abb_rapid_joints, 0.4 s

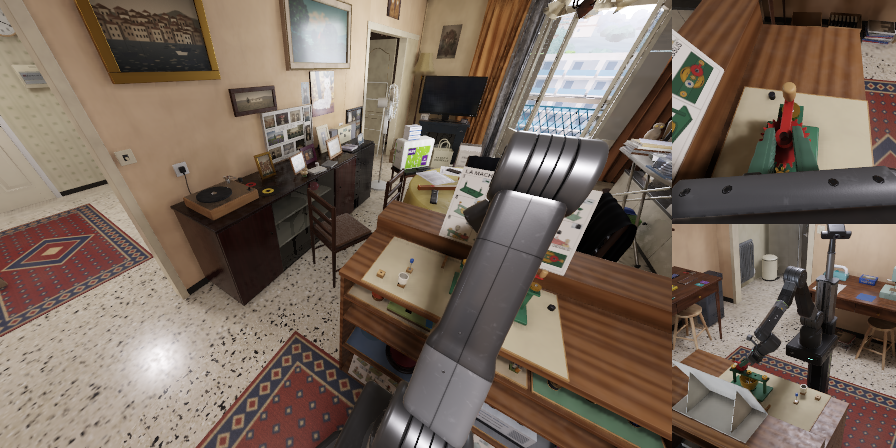R joints 2 41 73 130 -62 96, 635 -131 171, 17 -69 -71, -97 -25 1, 19. Torso joints 513. Base. Camera -95 50 687, 68 47 -57, 57 -82 0
MoveAbsJ [2.1,40.9,72.7,129.9,-62.3,96.2], vmax, fine, tool0;
g_MoveTo 18.9;
Set_torso [513.5];
Set_base [0.0,0.0,0.0];

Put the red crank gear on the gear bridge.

MoveAbsJ [2.0,41.6,73.2,129.4,-61.6,97.3], vmax, fine, tool0;
g_MoveTo 12.9;
